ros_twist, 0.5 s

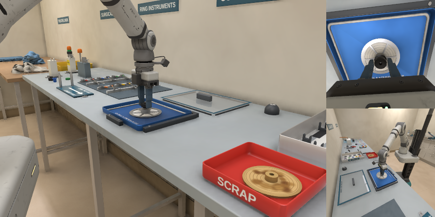R 489 478 44, -1 0 -100, 34 -94 0, 37. Camera 294 -400 294, 28 92 -29, 96 -29 -1

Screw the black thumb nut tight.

twist: {linear: {x: 0.001, y: 0.000, z: 0.001}, angular: {x: 0.00, y: 0.00, z: 0.01}}
gripper: {position: 0.000}
